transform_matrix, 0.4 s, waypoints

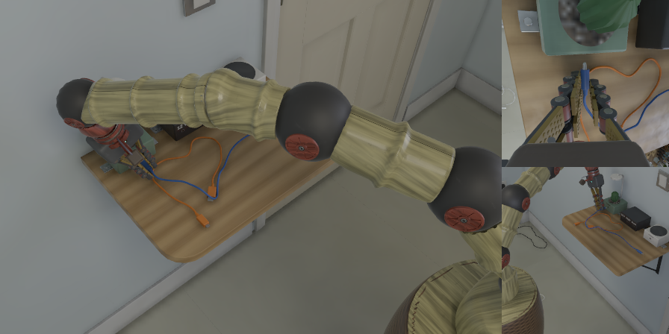R 697 383 42, 11 -35 -93, 18 -91 37, 11. Camera -46 592 932, 54 -35 -77, -52 -85 2
matrix: 0.977 0.181 0.115 0.697 0.210 -0.913 -0.350 0.383 0.041 0.366 -0.930 0.042; gripper: 0.011

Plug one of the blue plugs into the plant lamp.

matrix: 0.977 0.180 0.118 0.699 0.211 -0.913 -0.349 0.382 0.045 0.366 -0.930 0.042; gripper: 0.000
